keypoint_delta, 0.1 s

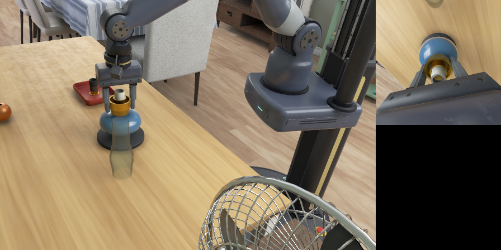R -149 477 805, 0 100 0, -92 0 -40, 58. Base. Camera 1346, 4 55 84, 100 -8 0

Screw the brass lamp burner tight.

R499501500501499465503500534
